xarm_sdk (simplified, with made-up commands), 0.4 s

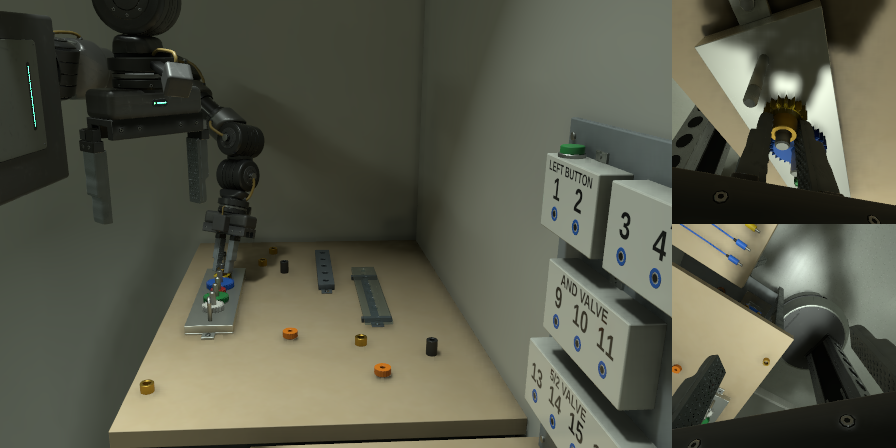R 418 -223 356, 0 0 -100, -59 -80 0, 110. L 330 434 47, -13 -32 -94, 92 -39 0, 21. Base. Camera 654 -881 517, -5 96 -27, 100 6 0
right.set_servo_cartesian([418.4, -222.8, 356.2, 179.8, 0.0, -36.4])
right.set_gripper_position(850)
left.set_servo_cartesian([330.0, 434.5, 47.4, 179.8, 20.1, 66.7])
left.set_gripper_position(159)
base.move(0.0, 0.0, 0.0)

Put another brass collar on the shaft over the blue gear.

right.set_servo_cartesian([418.7, -222.6, 356.2, 179.8, 0.0, -36.4])
left.set_servo_cartesian([329.8, 434.7, 48.5, 179.8, 20.0, 66.7])
left.set_gripper_position(236)
